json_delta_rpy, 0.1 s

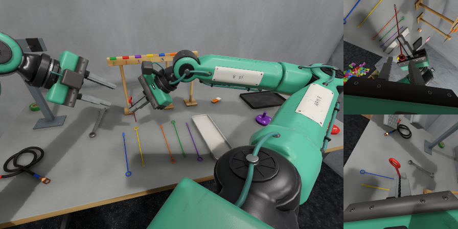R 449 -363 197, 62 45 -64, 78 -32 53, 2. L 454 -292 277, -32 -72 -62, 18 -69 71, 36. Camera 103 -75 497, 45 -66 -60, -82 -57 0

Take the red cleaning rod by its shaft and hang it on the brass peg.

{"right": {"position": {"x": -0.7, "y": -17.7, "z": 2.6}, "rotation": {"roll": 1.2, "pitch": 1.1, "yaw": -3.6}, "grip": 0.00}, "left": {"position": {"x": 4.1, "y": 9.6, "z": 8.6}}}
